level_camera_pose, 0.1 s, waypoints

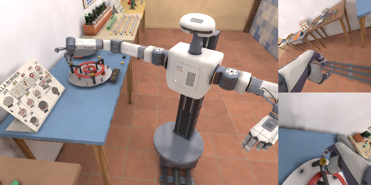R -557 703 1255, 1 100 0, -63 1 78, 6, tips 5 31 125, 25 61 125, 7 43 70, -10 40 63, -21 39 56. L 431 596 412, -1 100 1, 83 0 55, 25, tips 15 -27 124, 24 -67 126, 7 -67 126, -10 -40 66, -21 -40 60. Base. Camera 819, 0 63 78, 100 1 0
R361676564501600500437501578006t500500500i500500500m500500500r500500500l500500500 L608649353499600501583500555025t500500500i500500500m500500500r500500500l500500500 B500500500

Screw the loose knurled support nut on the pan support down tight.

R361676564500600500436500577000t512508498i492494497m500500499r500500499 Ll500500499
